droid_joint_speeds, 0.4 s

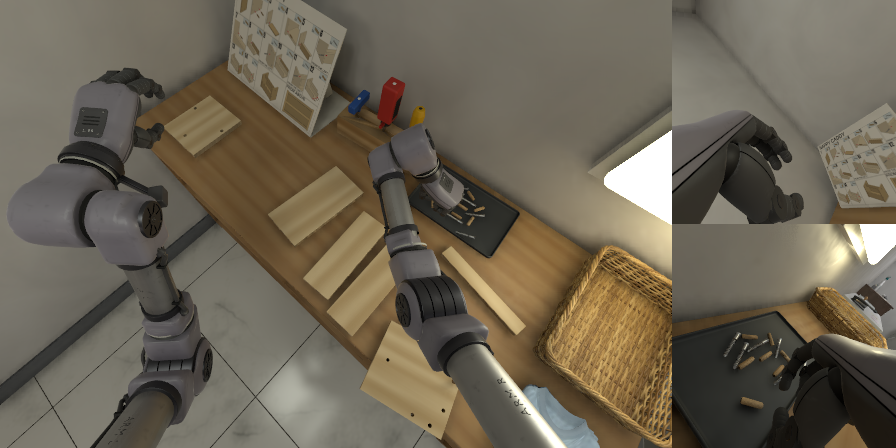R joints 43 -12 48 -42 -109 113, 580 -260 826, 0 0 -100, -37 -93 0, 11, tips 16 26 108, 22 61 110, 5 44 74, -11 40 65, -27 37 59. L joints 23 8 131 6 -69 0, 581 293 1139, 74 4 -68, -68 9 -73, 37, tips 15 -21 124, 23 -73 125, 5 -73 125, -13 -73 121, -33 -73 110. Torso joints 408. Base. Head 0 66. Camera 220 0 1498, 41 0 -91, 0 -100 0

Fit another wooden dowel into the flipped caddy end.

[0.00, 0.00, 0.00, 0.00, 0.00, 0.00, 0.93, -0.001, 0.005, 0.000, 0.000, 0.002, -0.002, 0.000, 0.000, 0.000, 0.000, 0.000, 0.000, 0.000, 0.000, 0.000, 0.00, 0.00, 0.00, 0.00, 0.00, 0.00, 0.62, 0.000, 0.000, 0.000, 0.000, 0.000, 0.000, 0.000, 0.000, 0.000, 0.000, 0.000, 0.000, 0.000, 0.000, 0.000, 0.000, 0.000, 0.000, 0.000, 0.00, 0.00]
